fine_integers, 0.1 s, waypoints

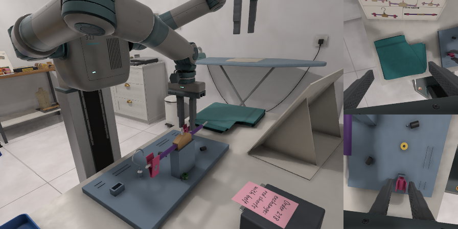R 488 70 77, 0 0 -100, -100 -7 0, 35. L 560 369 396, 0 0 -100, 0 -100 0, 128. Camera 918 -494 396, -62 70 -36, 76 65 -5
48817,7046,7662,22905,-21428,-3,3535,56006,36932,39569,-31415,3,43,12800

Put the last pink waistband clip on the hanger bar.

48742,7022,6667,22971,-21481,23,3535,56015,36862,39589,-31405,4,28,12800
